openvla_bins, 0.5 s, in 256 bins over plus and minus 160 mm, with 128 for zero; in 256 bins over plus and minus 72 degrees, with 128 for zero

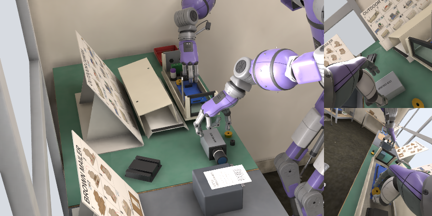R 115 -112 1903, 6 84 54, -1 54 -84, 17, tips 13 29 124, 24 62 125, 6 62 125, -10 41 60. L 163 66 1604, 6 84 53, 97 -17 16, 70, tips 15 -4 125, 24 -89 126, 7 -90 125, -10 -41 66. Base. Camera 959, -6 -85 -53

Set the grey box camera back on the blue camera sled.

129 128 128 133 192 168 8 128 128 128 128 128 128 128 128 128 128 129 125 128 128 128 128 128 128 187 128 128 128 128 128 128 128 128 128 128 128 128 128 128 128
